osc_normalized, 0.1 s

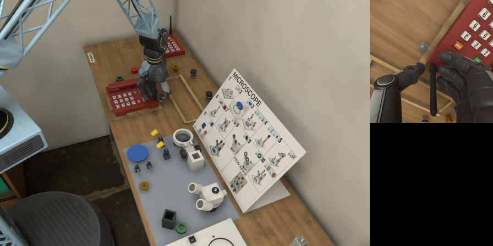R 660 -53 66, 0 -1 -100, -16 99 -1, 26, tips 0 -26 176, 30 23 178, 0 24 178, -30 23 178. Base. Camera 21 -802 933, 51 46 -72, 70 -71 5

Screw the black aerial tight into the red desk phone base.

[-0.003, -0.004, 0.001, 0.015, 0.009, 0.308, 0.65, 0.000, 0.000, 0.000, 0.000, 0.000, 0.000, 0.000, 0.000, 0.000, 0.000, 0.000, 0.000, 0.000, 0.000, 0.000]
